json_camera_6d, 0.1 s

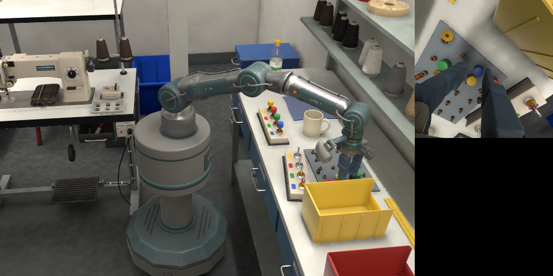R 480 136 1516, -1 83 56, -88 26 -40, 32. Camera 1025, 0 -83 -56
{"arm": {"position": [0.480, 0.136, 1.516], "rotation": [0.477, 0.494, -0.727, -0.879, 0.262, -0.399], "gripper": 0.032}}

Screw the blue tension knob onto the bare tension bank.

{"arm": {"position": [0.480, 0.139, 1.518], "rotation": [0.545, 0.473, -0.693, -0.839, 0.300, -0.455], "gripper": 0.032}}
